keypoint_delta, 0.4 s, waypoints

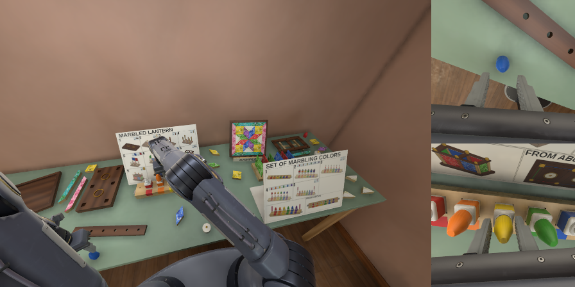R -239 642 445, 0 100 0, 92 0 40, 33. L -481 656 118, 1 100 0, 87 -1 50, 40. Base. Camera 733, 0 67 74, 100 0 0

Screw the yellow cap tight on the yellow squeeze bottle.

R500500500537499469462499531 L500500500 B500500500
